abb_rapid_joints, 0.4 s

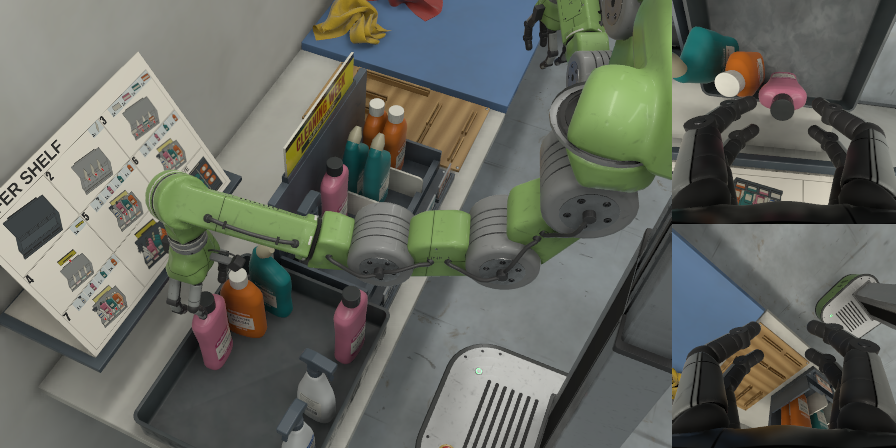R joints 64 -28 82 55 127 139 -71, 250 -537 212, 0 0 -100, -70 71 0, 50, tips 18 -33 146, 18 33 147, -18 33 147, -18 -33 146. L joints 16 27 37 41 131 133 30, 607 350 223, 0 0 -100, -10 99 0, 60, tips 19 38 147, 18 -38 147, -18 -38 147, -18 38 147. Torso joints 835. Base. Camera 105 874 1311, 26 -55 -79, -90 -43 0
T_ROB_R: MoveAbsJ [63.6,-28.1,81.7,54.6,127.0,138.6,-71.2], vmax, fine, tool0;
T_ROB_R: g_MoveTo 49.9;
T_ROB_R: Set_thumb [18.5,-32.8,146.1];
T_ROB_R: Set_index [18.4,33.1,146.6];
T_ROB_R: Set_middle [-18.4,33.2,146.6];
T_ROB_R: Set_ring [-18.4,-33.1,146.3];
T_ROB_L: MoveAbsJ [16.2,27.0,36.9,41.3,131.0,133.2,30.5], vmax, fine, tool0;
T_ROB_L: g_MoveTo 60.0;
T_ROB_L: Set_thumb [18.6,38.0,146.6];
T_ROB_L: Set_index [18.4,-38.0,146.6];
T_ROB_L: Set_middle [-18.4,-38.0,146.6];
T_ROB_L: Set_ring [-18.4,38.2,146.9];
Set_torso [835.0];
Set_base [0.0,0.0,0.0];

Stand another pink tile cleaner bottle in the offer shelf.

T_ROB_R: g_MoveTo 50.1;
T_ROB_R: Set_thumb [18.5,-32.9,146.1];
T_ROB_R: Set_index [18.4,33.3,146.5];
T_ROB_R: Set_middle [-18.4,33.4,146.5];
T_ROB_R: Set_ring [-18.4,-33.2,146.2];
T_ROB_L: MoveAbsJ [15.9,28.4,32.4,41.4,134.3,128.1,32.1], vmax, fine, tool0;
T_ROB_L: g_MoveTo 38.1;
T_ROB_L: Set_thumb [18.6,25.9,146.6];
T_ROB_L: Set_index [18.4,-26.0,146.6];
T_ROB_L: Set_middle [-18.4,-26.0,146.7];
T_ROB_L: Set_ring [-18.4,26.3,146.9];
Set_base [0.0,0.1,0.0];
